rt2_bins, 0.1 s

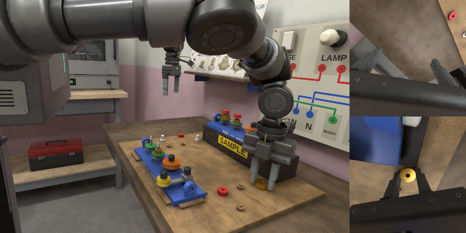R 638 -299 29, 0 -1 -100, 54 -84 0, 33. L 546 261 175, 0 0 -100, -64 -77 0, 110. Camera 271 -692 316, 29 92 -26, 96 -29 5

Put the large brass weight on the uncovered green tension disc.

0 126 130 131 128 128 128 255 128 128 128 128 128 128 0
